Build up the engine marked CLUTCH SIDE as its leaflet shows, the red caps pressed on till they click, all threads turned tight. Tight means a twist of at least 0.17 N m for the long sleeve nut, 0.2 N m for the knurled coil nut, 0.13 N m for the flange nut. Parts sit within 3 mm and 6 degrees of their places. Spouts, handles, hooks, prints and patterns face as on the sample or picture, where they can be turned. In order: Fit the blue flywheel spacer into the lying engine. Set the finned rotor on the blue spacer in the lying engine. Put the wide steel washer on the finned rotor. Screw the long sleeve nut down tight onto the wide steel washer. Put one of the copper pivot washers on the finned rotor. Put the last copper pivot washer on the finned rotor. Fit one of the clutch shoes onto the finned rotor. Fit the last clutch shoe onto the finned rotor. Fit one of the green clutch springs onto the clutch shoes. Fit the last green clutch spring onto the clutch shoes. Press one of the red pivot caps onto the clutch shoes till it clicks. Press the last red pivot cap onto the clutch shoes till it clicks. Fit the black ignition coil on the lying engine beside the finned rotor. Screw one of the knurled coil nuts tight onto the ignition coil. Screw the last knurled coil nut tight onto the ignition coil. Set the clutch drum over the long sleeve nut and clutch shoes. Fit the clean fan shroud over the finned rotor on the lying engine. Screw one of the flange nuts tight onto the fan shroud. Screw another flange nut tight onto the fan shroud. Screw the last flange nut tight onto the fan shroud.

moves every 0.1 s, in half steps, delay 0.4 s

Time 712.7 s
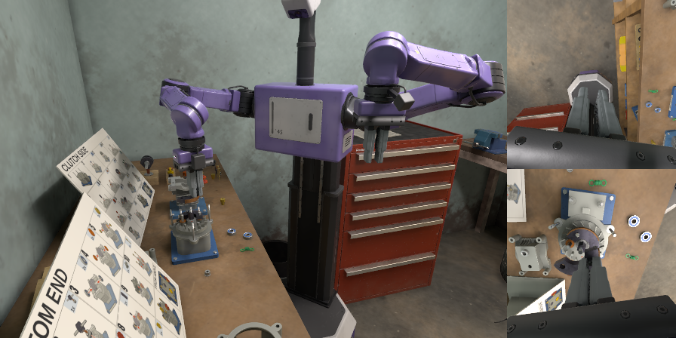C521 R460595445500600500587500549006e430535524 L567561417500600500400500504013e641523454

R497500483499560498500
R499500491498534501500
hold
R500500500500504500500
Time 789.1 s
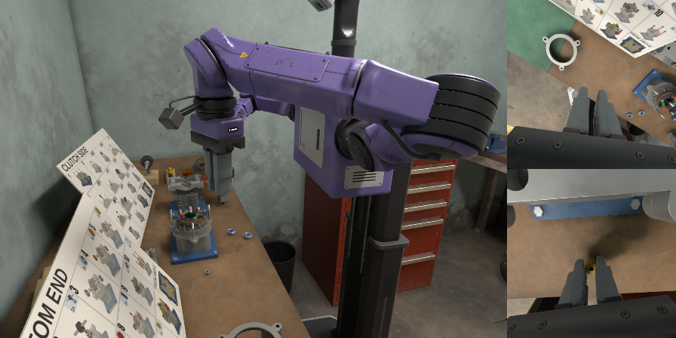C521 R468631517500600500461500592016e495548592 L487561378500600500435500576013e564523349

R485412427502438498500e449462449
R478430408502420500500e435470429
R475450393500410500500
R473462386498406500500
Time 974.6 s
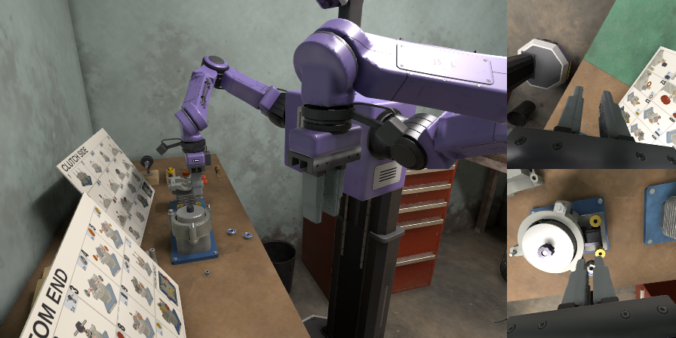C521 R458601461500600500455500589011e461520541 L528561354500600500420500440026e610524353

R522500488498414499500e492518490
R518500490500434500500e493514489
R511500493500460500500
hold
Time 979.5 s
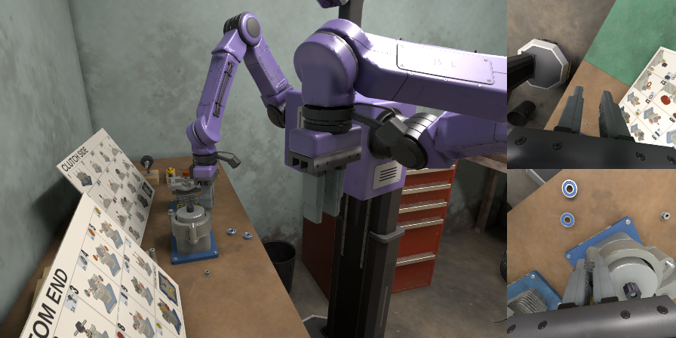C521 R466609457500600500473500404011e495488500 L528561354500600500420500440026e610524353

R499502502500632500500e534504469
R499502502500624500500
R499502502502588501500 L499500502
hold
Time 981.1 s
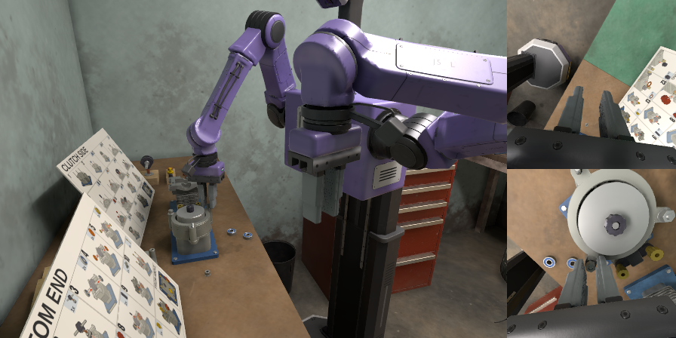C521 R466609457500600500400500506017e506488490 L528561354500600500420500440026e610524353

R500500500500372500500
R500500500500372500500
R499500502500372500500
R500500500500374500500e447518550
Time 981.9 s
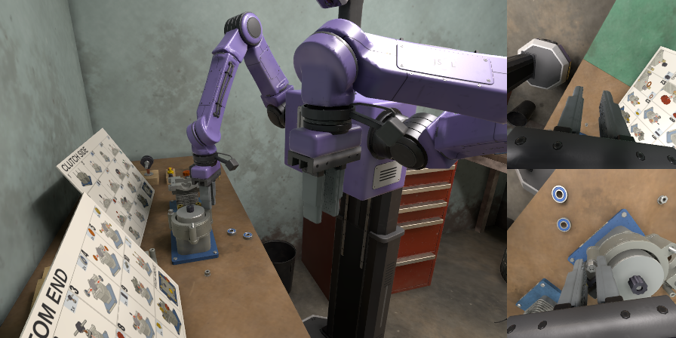C521 R466609457500600500493500400017e489489506 L528561354500600500420500440026e610524353

R500500500500372500500
R500500500500372500500
R500500500500372500500e453544544
R502500501500374500500
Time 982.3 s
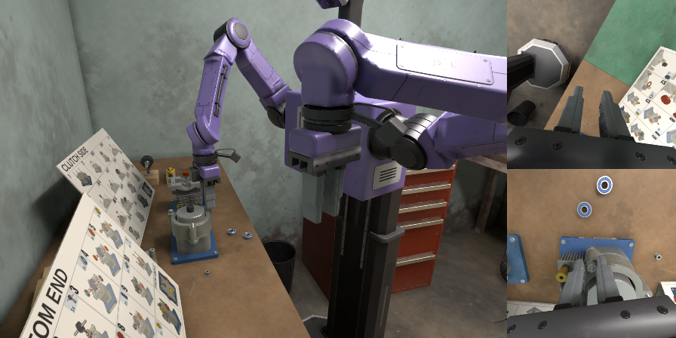C521 R466609457500600500565500424017e479494515 L528561354500600500420500440026e610524353

R500500500500374500500e458550540
R500500500500372500500
R500500500500372500500
R500500500500372500500e469548530
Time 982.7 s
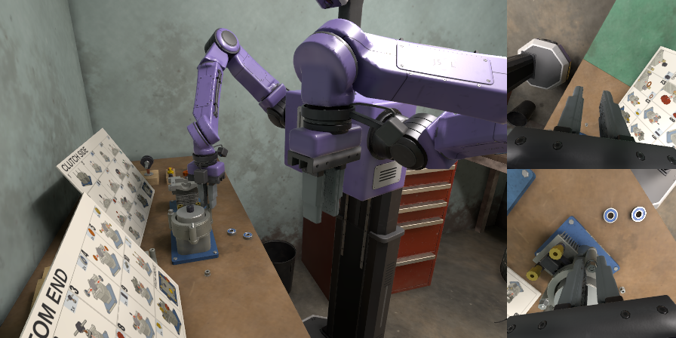C521 R466609457500600500599500483017e473500521 L528561354500600500420500440026e610524353

R500500500500372500500
R500500500500372500500
R500500500500372500500e477544521
R500500500500372500500
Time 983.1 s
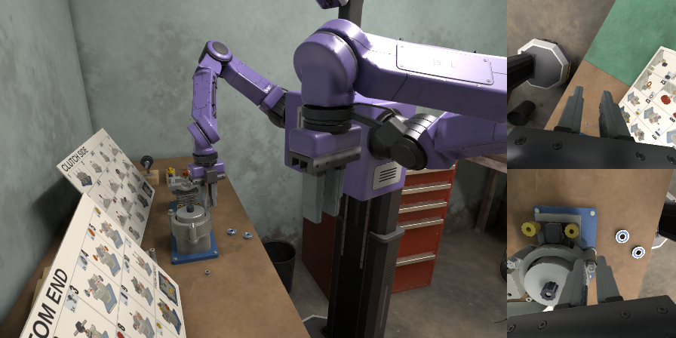C521 R466609457500600500576500565017e465510529 L528561354500600500420500440026e610524353

R500500500500372500500
R500500500500372500500e484540518
R500500500500372500500
R500500500500372500500
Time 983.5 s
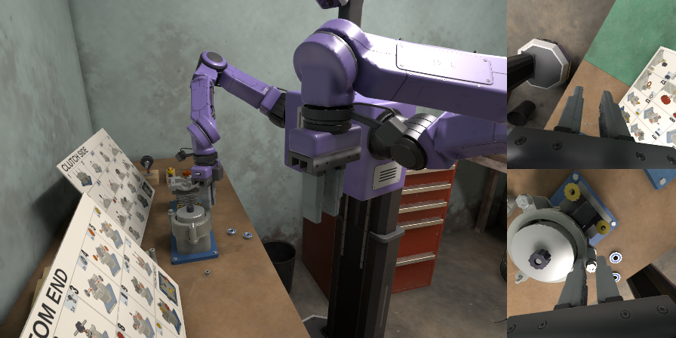C521 R466609457500600500517500599017e461516532 L528561354500600500420500440026e610524353

R500500500498372499500
R502500501498380499500e491536514
R502500501500416500500
R500500500500458500500
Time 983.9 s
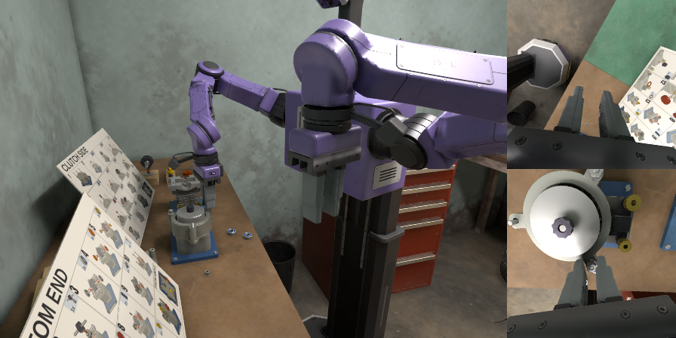C521 R466609457500600501443499582017e458523535 L528561354500600500420500440026e610524353

hold
R500500500
hold
R500500500500500500483
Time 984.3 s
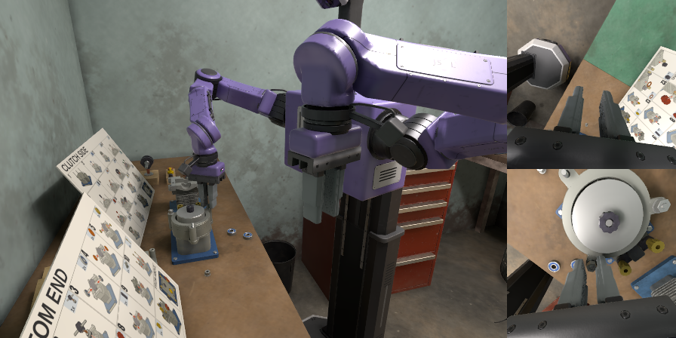C521 R466609457500600500402500521017e457529537 L528561354500600500420500440026e610524353

hold
R500500500
hold
hold
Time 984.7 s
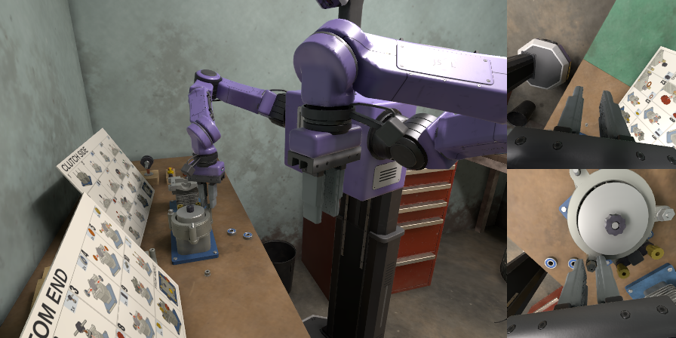C521 R466609457500600500402500519011e457529537 L528561354500600500420500440026e610524353

hold
R500500500500544500500
R500500500500588500500
R500500500500620500500e508470491
R500500500500626500500
R500500500500628500500
R500500500500628500500e513464487
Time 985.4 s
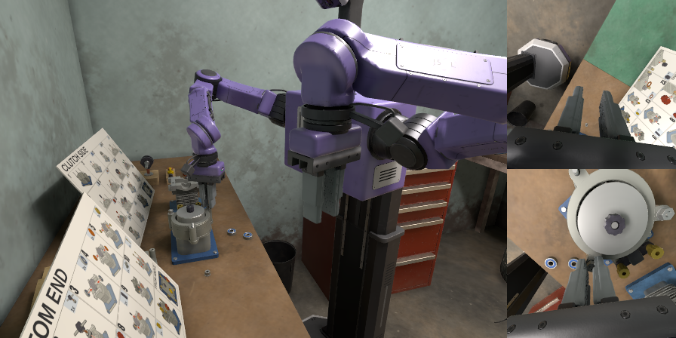C521 R466609457500600500405500532011e457527536 L528561354500600500420500440026e610524353

R499500502500628500500
R499500502500628500500
R499500502502628501500e517460480
R499500502502628501500
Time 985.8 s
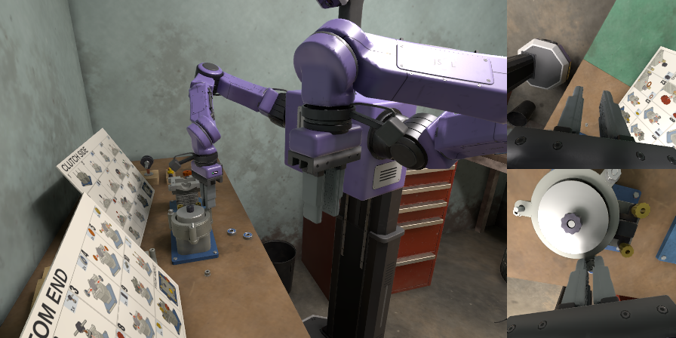C521 R466609457500600500454500589011e459521534 L528561354500600500420500440026e610524353

R499500502500628500500
R499500502500630500500e526454474
R499500502500630500500
R499500502501628498500
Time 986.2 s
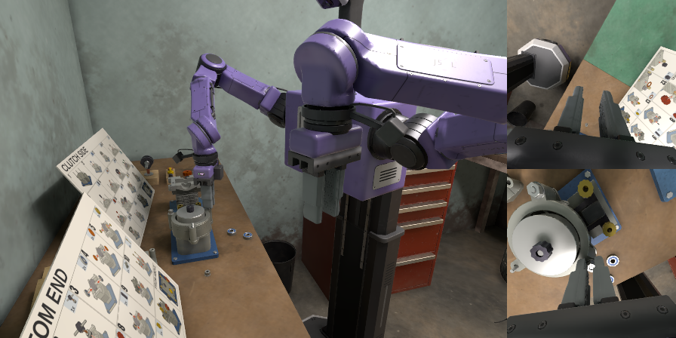C521 R466609457500600500521500598011e461516532 L528561354500600500420500440026e610524353

R499500502500628500500e535454463
R501500503502628501500
R501500503502628501500
R501500503503628499500e547456456
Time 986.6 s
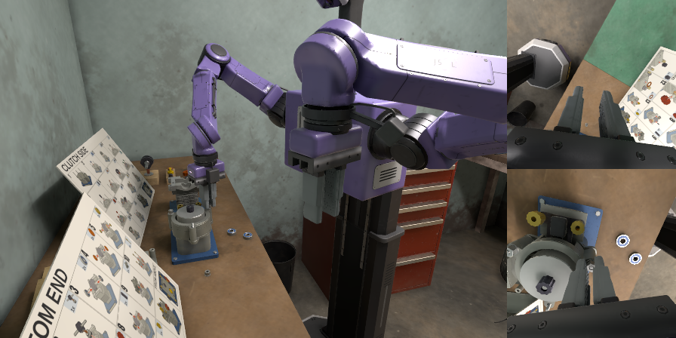C521 R466609457500600500589500546011e467506526 L528561354500600500420500440026e610524353

R501500503501628498500
R501500503500628500500
R501500503502628501500e553466450
R501500503502628501500
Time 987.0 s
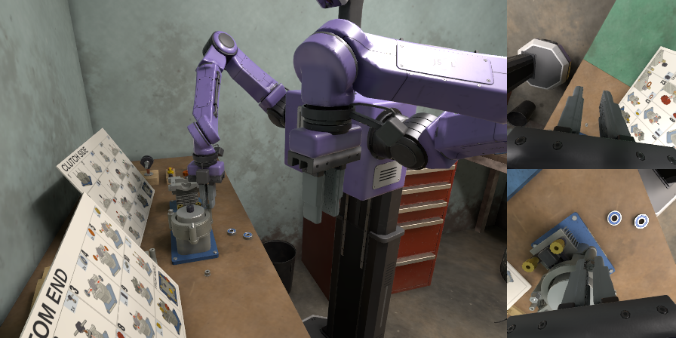C521 R466609457500600500598500479011e473499521 L528561354500600500420500440026e610524353

R501500503502628501500
R501500503502628501500
R501500503502628501500e553482450
R501500503502628501500
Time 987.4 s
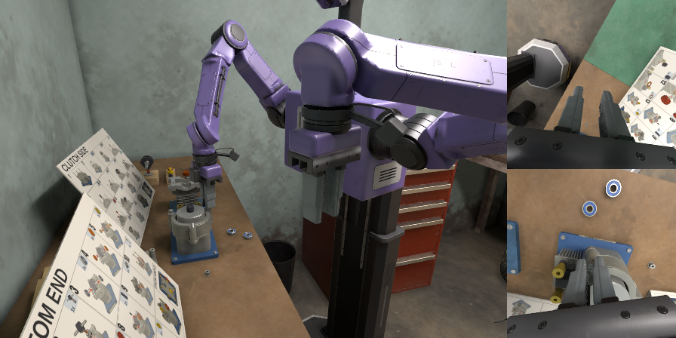C521 R466609457500600500546500411011e483492511 L528561354500600500420500440026e610524353

R502500501500628500500
R502500501500628500500
R500500500502626501500
R500500500502626501500e547500456
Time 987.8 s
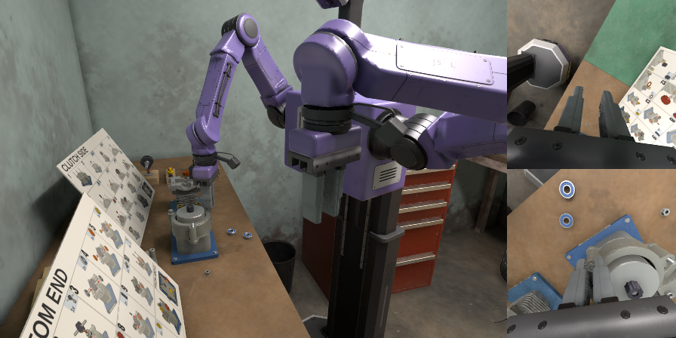C521 R466609457500600500469500405011e493488502 L528561354500600500420500440026e610524353

R500500500502626501500
R500500500500620500500
R500500500500584500500
R499500502502542501500
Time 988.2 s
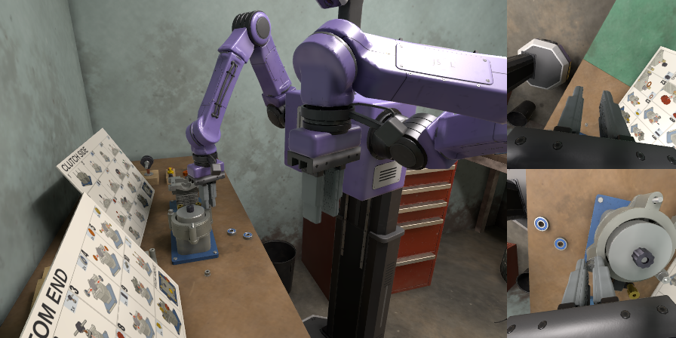C521 R466609457500600500411500454011e502487494 L527561354500600500420500440026e610524353

R499500502502512501500
hold
hold
R500500500500500500510
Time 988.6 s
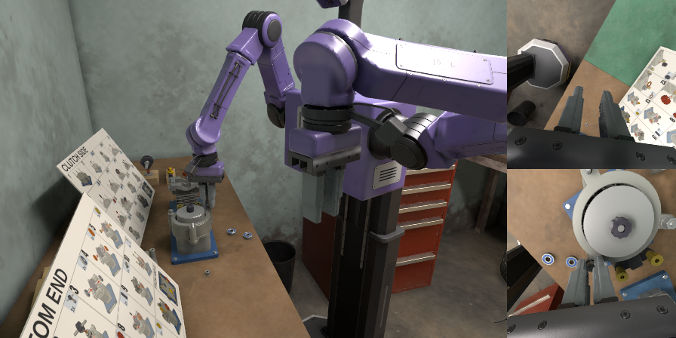C521 R466609457501600500401501517011e507488489 L528561354500600500420500440026e610524353

R500500500500500500506
R500500500500492500500
R500500500500456500500
R500500500500414500500
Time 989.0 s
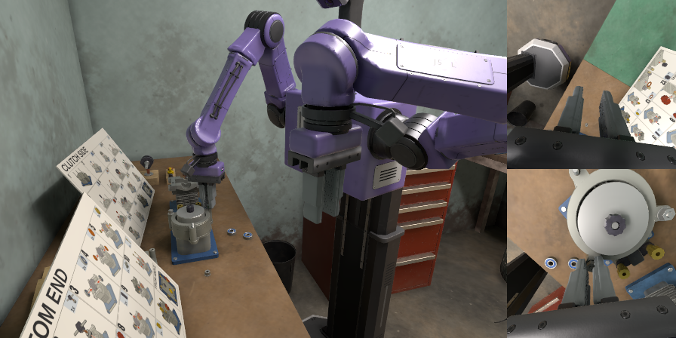C521 R466609457500600500402500519014e507488489 L528561354500600500420500440026e610524353

R500500500500384500500
R499500502500374500500
R499500502500372500500e450500546
R502500501500372500500
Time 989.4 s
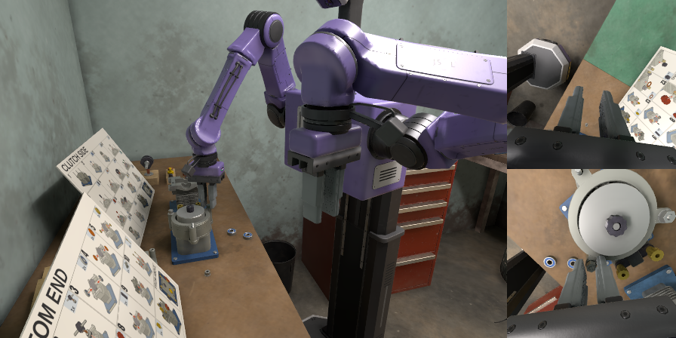C521 R466609457500600500400500505017e505488490 L528561354500600500420500440026e610524353

R500500500500372500500
R500500500500372500500
R500500500500374500500e446514549
R500500500500374500500
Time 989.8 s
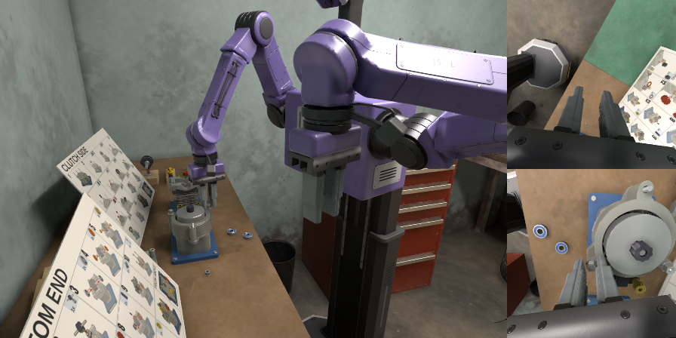C521 R466609457500600500424500435017e497488498 L528561354500600500420500440026e610524353

R500500500501374498500
R499500502501372498500
R500500500500372500500
R500500500500372500500e446536551
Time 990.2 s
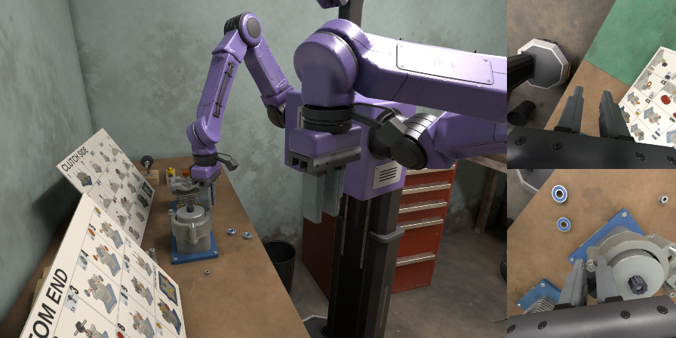C521 R466609457500600500493500400017e488490506 L528561354500600500420500440026e610524353

R502500501500372500500
R500500500500374500500
R500500500500374500500e453544544
R500500500500372500500
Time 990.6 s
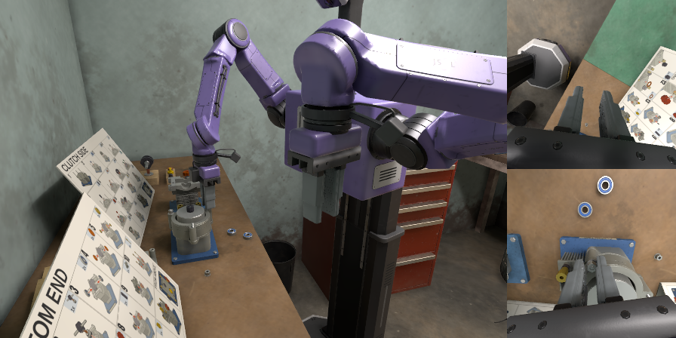C521 R466609457500600500565500424017e479494515 L528561354500600500420500440026e610524353

R500500500500372500500
R500500500500372500500e463550536
R500500500500372500500
R500500500500372500500
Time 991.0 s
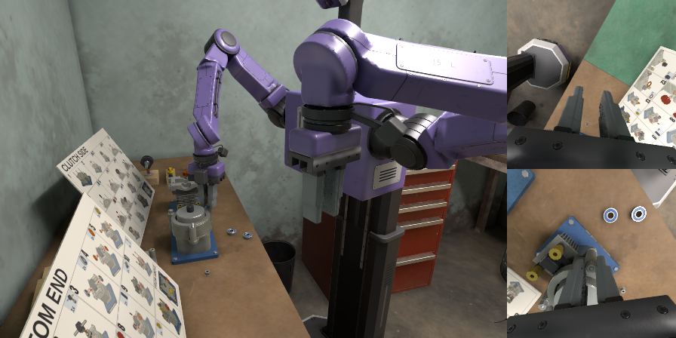C521 R466609457500600500598500483017e472500521 L528561354500600500420500440026e610524353

R499500502500372500500e473548523
R500500500500372500500
R500500500500372500500
R502500501500372500500e481544519
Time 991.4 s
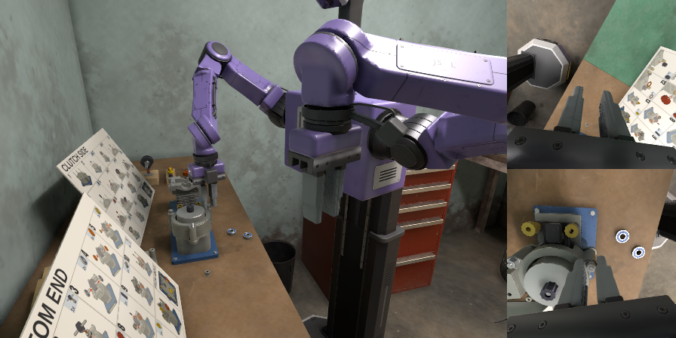C521 R466609457500600500576500565017e464511529 L528561354500600500420500440026e610524353

R502500501500372500500
R500500500500372500500
R500500500500372500500e487538513
R500500500500372500500
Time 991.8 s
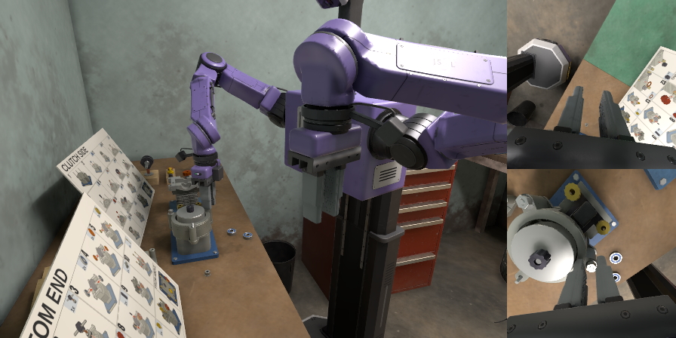C521 R466609457500600500507500600017e460518533 L528561354500600500420500440026e610524353

R500500500500372500500
R500500500500380500500e491534511
R500500500500416500500
hold
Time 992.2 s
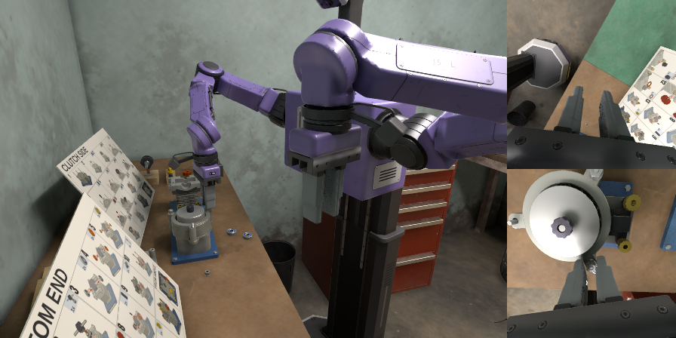C521 R466609457500600500442500582017e458523535 L528561354500600500420500440026e610524353

R500500500500488500500
hold
hold
R500500500500500500483
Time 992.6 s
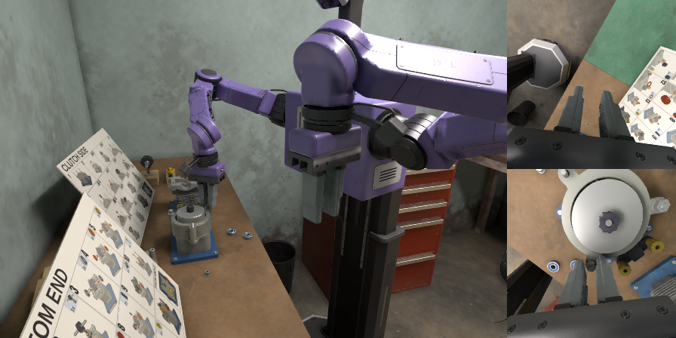C521 R466609457500600500403500524017e457529537 L528561354500600500420500440026e610524353

hold
hold
hold
hold
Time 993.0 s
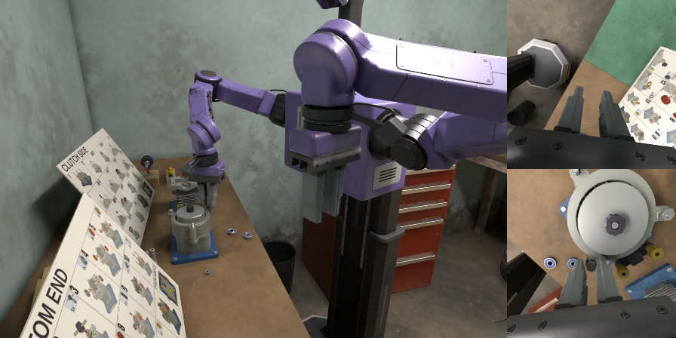C521 R466609457500600500402500519017e457530537 L528561354500600500420500440026e610524353

hold
R500500500500544500500
R500500500500588500500
R500500500500620500500e508470491
R500500500500626500500
R500500500500628500500
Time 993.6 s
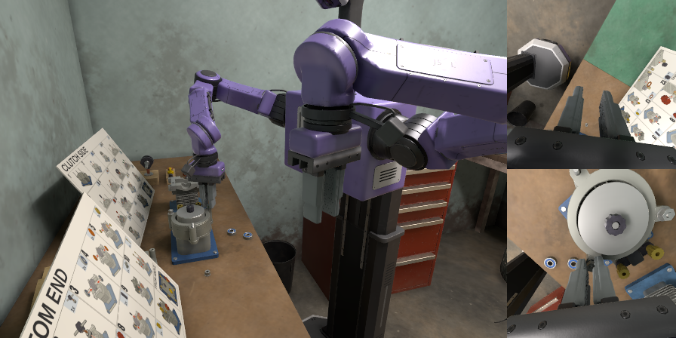C521 R466609457500600500402500520011e457530537 L528561354500600500420500440026e610524353

R500500500500628500500e511466486
R499500502500630500500
R499500502500628500500
R499500502500628500500
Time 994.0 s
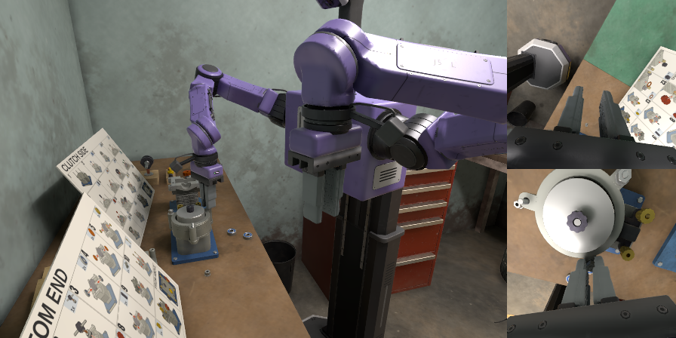C521 R466609457500600500437500578011e458525535 L528561354500600500420500440026e610524353

R499500502502628501500e520458479
R499500502502628501500
R499500502502628501500
R499500502500628500500e528452470
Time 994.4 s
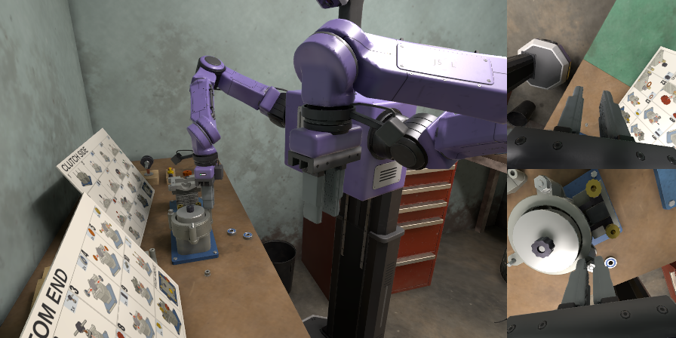C521 R466609457500600500521500598011e461516532 L528561354500600500420500440026e610524353

R499500502500630500500
R499500502500628500500e533454466
R501500503502628501500
R501500503502628501500e542456460
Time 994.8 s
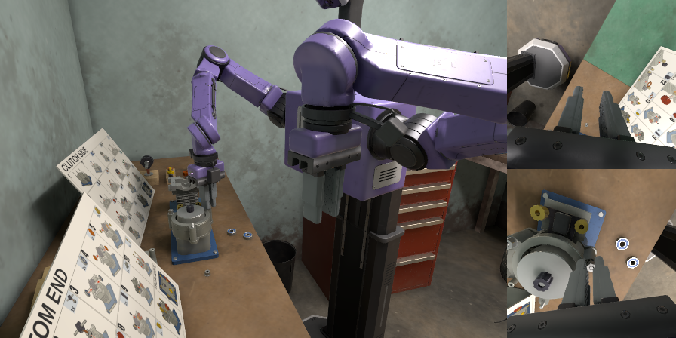C521 R466609457500600500578500563011e464511529 L528561354500600500420500440026e610524353

R501500503503628499500
R501500503500628500500
R501500503500628500500
R501500503500628500500e553464450
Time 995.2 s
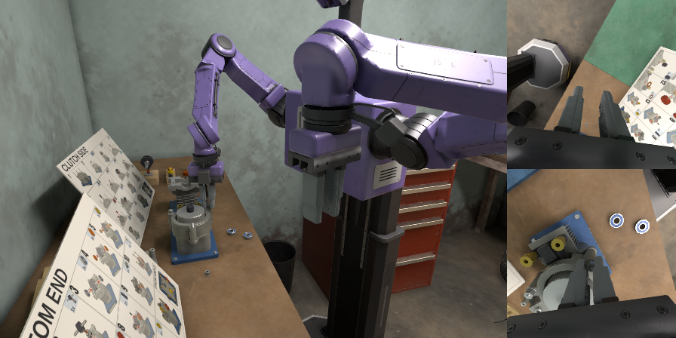C521 R466609457500600500598500479011e472500521 L528561354500600500420500440026e610524353

R501500503502628501500
R501500503502628501500e550474451
R501500503502628501500
R501500503500628500500
